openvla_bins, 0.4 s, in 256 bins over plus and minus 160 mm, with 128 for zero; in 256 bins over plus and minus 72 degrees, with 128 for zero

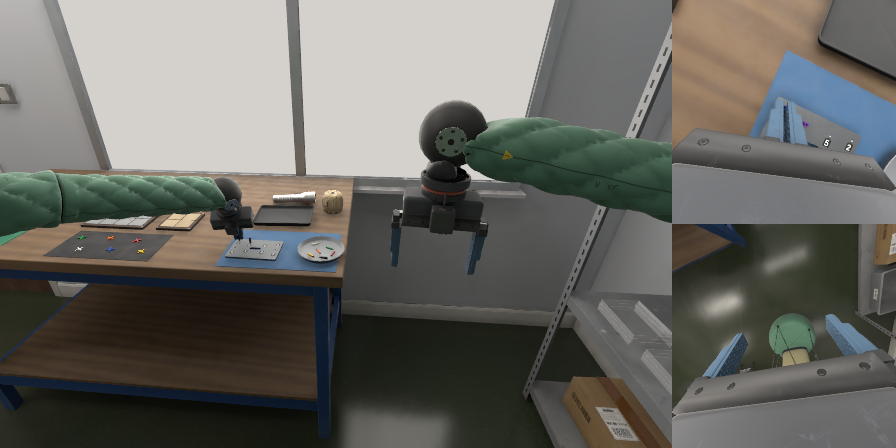R 159 62 560, 0 88 47, 98 9 -17, 110. L -298 33 1036, -7 53 85, 99 -6 11, 4. Camera 550, 0 -88 -47

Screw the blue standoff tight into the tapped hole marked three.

128 128 128 128 128 128 255 126 128 129 127 175 153 1
